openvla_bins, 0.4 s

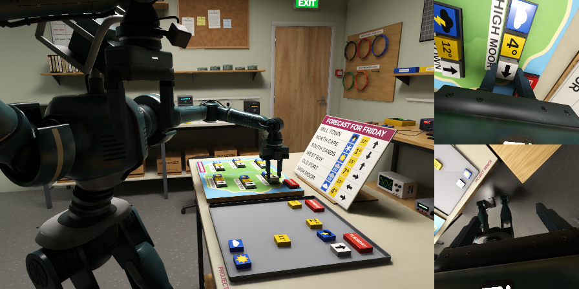R -116 -31 459, 2 98 22, -40 21 -89, 110. L 235 127 1151, 3 98 21, 99 -6 15, 35. Base. Camera 433, -2 -98 -22

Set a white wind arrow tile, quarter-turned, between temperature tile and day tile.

128 128 128 128 128 128 255 128 137 130 128 128 128 62 128 128 128
